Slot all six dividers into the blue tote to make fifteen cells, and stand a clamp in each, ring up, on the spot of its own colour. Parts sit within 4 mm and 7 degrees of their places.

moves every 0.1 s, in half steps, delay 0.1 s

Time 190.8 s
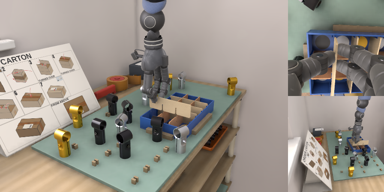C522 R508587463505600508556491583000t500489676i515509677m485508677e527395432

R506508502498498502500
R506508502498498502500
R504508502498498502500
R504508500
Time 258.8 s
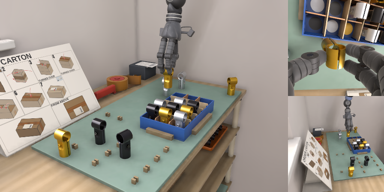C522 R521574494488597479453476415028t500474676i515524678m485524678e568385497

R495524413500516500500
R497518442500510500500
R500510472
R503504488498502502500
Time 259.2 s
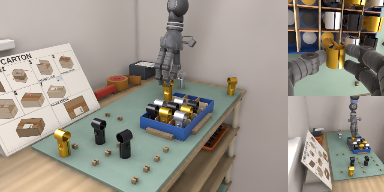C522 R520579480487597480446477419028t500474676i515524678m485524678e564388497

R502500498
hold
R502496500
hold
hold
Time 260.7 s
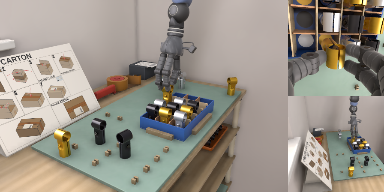C522 R520586481485596477447473420028t500474676i515524678m485524678e562395501

R502542500498500502500
R504528498
R504514498
R502504500t500510497i500492497m500492497
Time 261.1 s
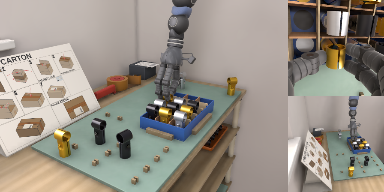C522 R520593481485596476447472420028t500474676i515524678m485524678e559402503

R502500500t500503499i500497499m500497499
Rt500499500i500501500m500501500
Rt500498500i500502500m500502500
R502496500t500498500i500503500m500503500
hold
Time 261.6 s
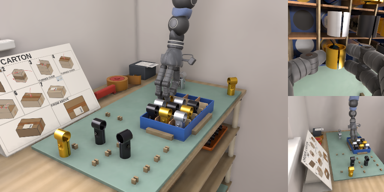C522 R520594481484596476447472420033t500471676i515526678m485526678e559403503

hold
Ri500501500m500502500
Rm500501500
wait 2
R505478514
R505462533502498500500t500496500i500504500m500503500
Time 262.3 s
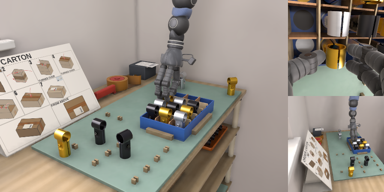C522 R520592482485596477447472420035t500471676i515528678m485529678e559401503

R507454565502494500500
R510462591502492500500i500503500
R513470611500490498500
R512478619500490498500
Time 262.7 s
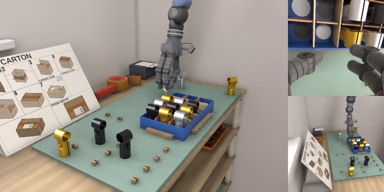C522 R522585499486596477451473417042t500467676i515532678m485531679e564395502

R510484623502490498500
R512488621504490498500e491524509
R512494615504492498500e487534513
R511498603502492500500e489540517
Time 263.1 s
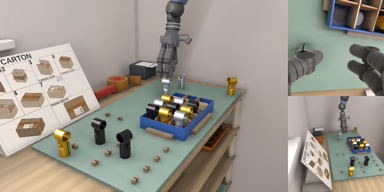C522 R524583525489597477457475413042t500467676i515532678m485531679e564397504

R508504575502494500500e490540519
R506510547502496500500
R504510520
R503506506
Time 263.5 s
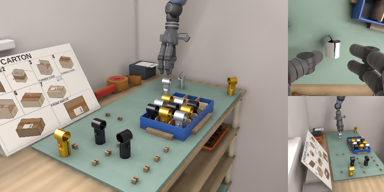C522 R525585537490597477460475412042t500467676i515532678m485531679e563402506

R502502500502500500500
hold
hold
hold
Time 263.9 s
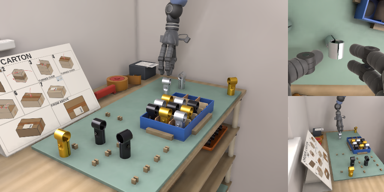C522 R525585537490597478460476412042t500467676i515532678m485531679e563403506

hold
R500496498
R500496496
R500498496
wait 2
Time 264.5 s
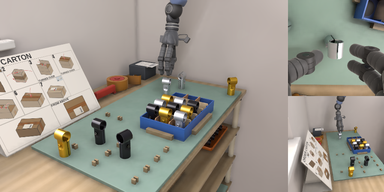C522 R525585537490597478460476412042t500467676i515532678m485531679e562403506

hold
R500518494t500501500i500498500m500497500
R499536490t500504499i500496499m500495499
R497542490498498500500t500501500i500498500m500498500
R497532494t500503501i500496500m500496500
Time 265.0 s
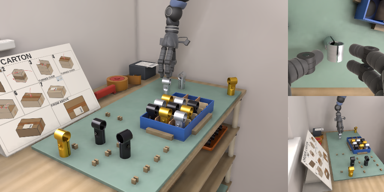C522 R524591535490597478460476412038t500469676i515529678m485528678e560408508

R500520494500500500500t500504501i500495500m500495500
R502508496i500495500m500494500
Rt500506500i500495500m500494500
Rt500503499i500499500m500498499
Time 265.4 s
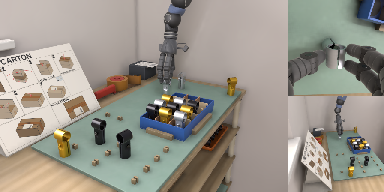C522 R524595535490597477461475412031t500472677i515525678m485524679e559410508

Rt500508497i500495498m500495498
Rt500513495i500491497m500491496
Rt500514495i500490497m500489497
Ri500490497m500489497
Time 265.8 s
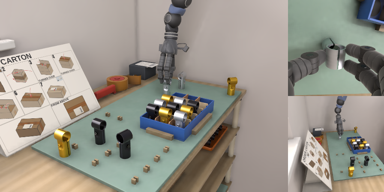C522 R524595535490597477461475412028t500474676i515525678m485524678e559411508

R502492498t500514496
R502470496
R503444492
R504418478500502500500
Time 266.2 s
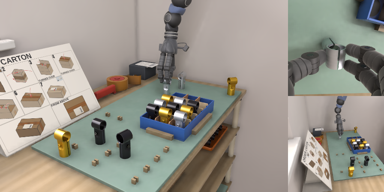C522 R524592535490597477460475412028t500474677i515525678m485524678e561406507

R505410460500504500500
R507422438500508500500
R507446418500510500500e512450471
R508474398500512500500e502470474
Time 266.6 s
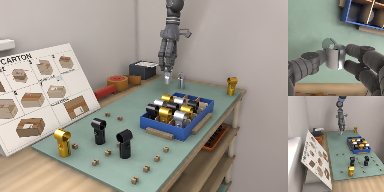C522 R525576525489597478457476413028t500474677i515525678m485524678e567390500

R510496384500512500500
R510510380498512498500
R511514391498512500500
R509516416498510500500
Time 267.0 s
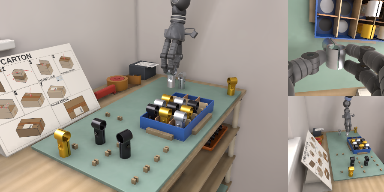C522 R526576501487597480449476417028t500474677i515525678m485524678e567386497

R509514445
R506510472500502500500
R503506490
R502502496
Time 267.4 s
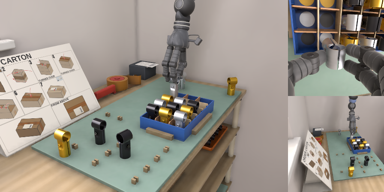C522 R527579491486597480446476419028t500474677i515525678m485524678e566387497

hold
hold
hold
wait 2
R504496502
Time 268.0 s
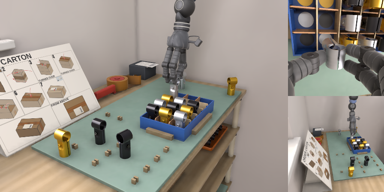C522 R527579491486597480446476419028t500474677i515525678m485524678e565388497

hold
hold
hold
R502516500498498502500
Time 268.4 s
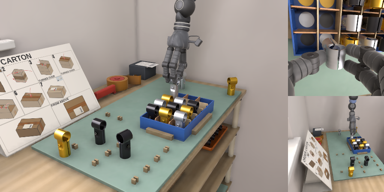C522 R527579492486597480446476419028t500474677i515525678m485524678e566388497

R502536502498496502500
R502552502498496502500
R500552504
R502542500
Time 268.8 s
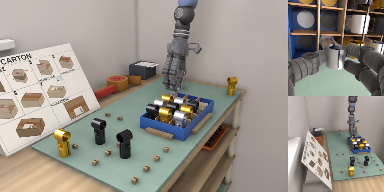C522 R527589492486597478448474419028t500474677i515525678m485524678e561397501

R504528498
R504514498
R504506498t500510497i500492498m500491497
Rt500503499i500497499m500497499
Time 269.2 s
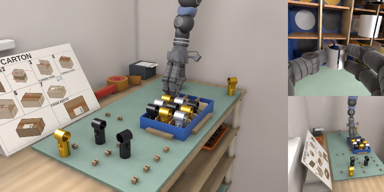C522 R527594492486597478448474419028t500474677i515525678m485524678e559401502

R502498500t500499500i500501500m500501500
Rt500498500i500502500m500502500
Rt500497500i500503500m500503500
hold
R502496500t500499500
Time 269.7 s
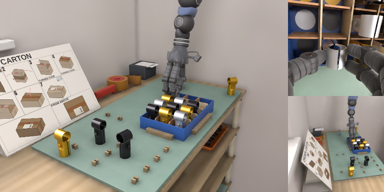C522 R527594492486597478448474419035t500470677i515528678m485527678e559402502

Rm500501500
hold
hold
R514478505500496500500
R527460514500492500500t500497500i500503500m500504500
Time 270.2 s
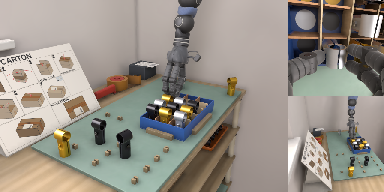C522 R527594492486597478448474418036t500470677i515528678m485528678e560400502

R553454533500486500500
R580462549500478500500e509476491
R595470560500472500500e502488494
R601480565500470500500e498502500
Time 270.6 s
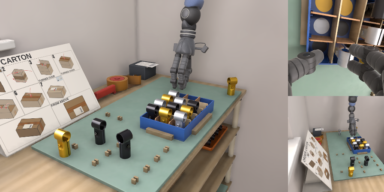C522 R540585500489597477459474412041t500467677i515531678m485532678e563393499

R605490565500470498500
R607494565500470498500
R605496565500470498500
R605498565500470500500
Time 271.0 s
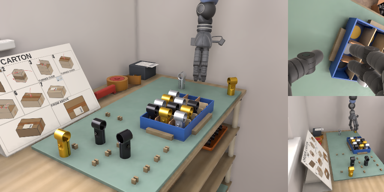C522 R562583514494597475479475406042t500467677i515531678m485532678e563394500

R605500563500468500500
R605500563502470498500
R601500561502470498500
R594502556502472498500
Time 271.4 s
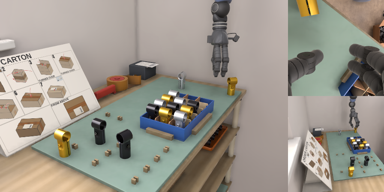C522 R584584528500597475501475403042t500467677i515531678m485532678e560402504

R573502542500480498500
R550502528500486500500
R527502514502492500500
R514502505
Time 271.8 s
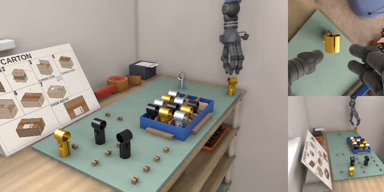C522 R597585536503597475514475404042t500467677i515531678m485532678e559409507

hold
hold
hold
hold
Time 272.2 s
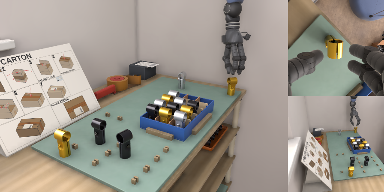C522 R598585537503597476515476404042t500467677i515531678m485532678e559409507

hold
hold
hold
R500498496
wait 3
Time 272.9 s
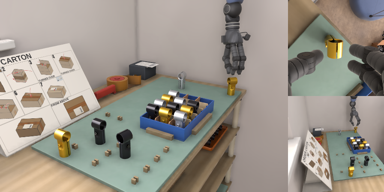C522 R598585536503597476515476404042t500467677i515531678m485532678e559409507

R502518494500496500500t500501500i500499500m500498500
R503538490
R501544490498496500500
R501532492t500505500i500496500m500495500
